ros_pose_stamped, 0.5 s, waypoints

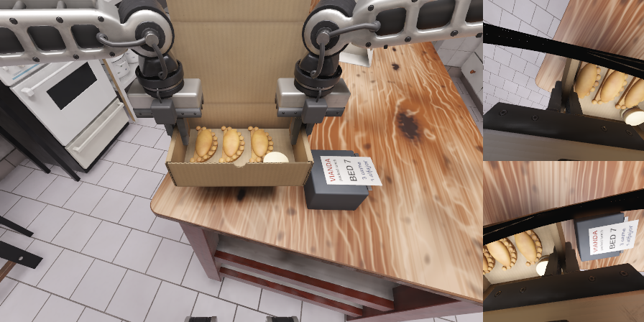R 438 -116 142, 0 0 -100, 1 -100 0, 9. L 436 124 142, 0 0 -100, 1 -100 0, 9. Base. Head 0 52. Camera 116 0 472, 62 0 -78, 0 -100 0
right_pose: {position: {x: 0.4385, y: -0.1163, z: 0.1422}, orientation: {x: -1.000, y: -0.004, z: 0.000, w: 0.001}}
right_gripper: {position: 0.0089}
left_pose: {position: {x: 0.4364, y: 0.1241, z: 0.1425}, orientation: {x: 1.000, y: 0.003, z: 0.001, w: 0.000}}
left_gripper: {position: 0.0089}
base: {forward: 0.0000, left: 0.0000, turn_left: 0.000}
head: {pan: 0.000, tilt: 0.901}

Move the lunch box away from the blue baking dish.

right_pose: {position: {x: 0.4375, y: -0.1176, z: 0.1430}, orientation: {x: -1.000, y: -0.004, z: -0.002, w: 0.000}}
right_gripper: {position: 0.0000}
left_pose: {position: {x: 0.4367, y: 0.1227, z: 0.1429}, orientation: {x: 1.000, y: 0.002, z: 0.000, w: 0.000}}
left_gripper: {position: 0.0003}
base: {forward: 0.0000, left: 0.0000, turn_left: 0.065}
head: {pan: -0.001, tilt: 0.899}
